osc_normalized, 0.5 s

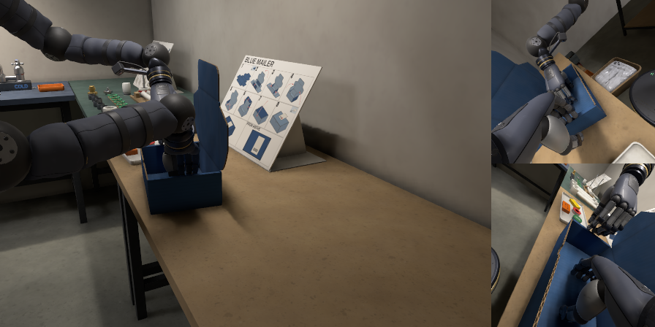R 474 -104 817, 1 0 -100, 33 94 1, 62, tips 15 9 124, 21 85 125, 4 86 125, -13 86 121, -28 88 109. L 490 57 891, 0 -3 -100, 12 99 -3, 29, tips 15 -25 124, 21 -68 125, 4 -68 125, -12 -69 122, -27 -72 109. Base. Camera 249 -892 1170, 43 84 -34, 89 -45 1

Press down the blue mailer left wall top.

[0.003, -0.001, 0.004, -0.009, 0.002, 0.005, -0.33, 0.000, 0.000, 0.000, 0.000, 0.000, 0.000, 0.000, 0.000, 0.000, 0.000, 0.000, 0.000, 0.000, 0.000, 0.000, 0.110, -0.031, 0.046, 0.000, 0.000, 0.000, 0.38, 0.000, 0.000, 0.000, 0.000, 0.000, 0.000, 0.000, 0.000, 0.000, 0.000, 0.000, 0.000, 0.000, 0.000, 0.000, 0.000, 0.000, 0.000]
